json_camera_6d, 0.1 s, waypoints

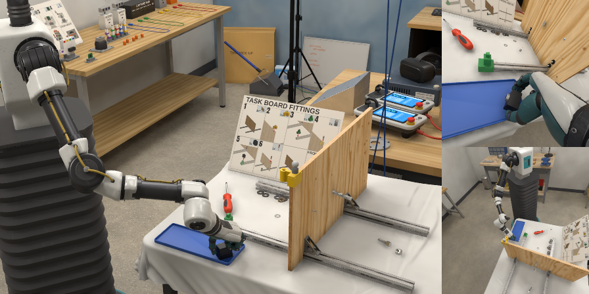R 10 301 1829, -8 77 63, 90 -21 37, 49, tips 15 15 125, 23 79 126, 6 79 126, -10 40 66, -21 39 60. Base. Camera 1853, -3 -90 -44
{"arm": {"position": [0.010, 0.301, 1.829], "rotation": [-0.422, -0.603, 0.677, 0.903, -0.214, 0.372], "gripper": 0.049, "thumb": [0.015, 0.015, 0.125], "index": [0.023, 0.079, 0.126], "middle": [0.006, 0.079, 0.126], "ring": [-0.010, 0.040, 0.066], "little": [-0.021, 0.039, 0.060]}, "base": [0.000, 0.000, 0.000]}

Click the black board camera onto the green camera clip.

{"arm": {"position": [0.010, 0.301, 1.828], "rotation": [-0.423, -0.601, 0.678, 0.902, -0.211, 0.376], "gripper": 0.040, "thumb": [0.015, 0.020, 0.125], "index": [0.023, 0.074, 0.126], "middle": [0.006, 0.074, 0.126], "ring": [-0.010, 0.040, 0.066], "little": [-0.021, 0.039, 0.059]}, "base": [0.000, 0.000, 0.000]}
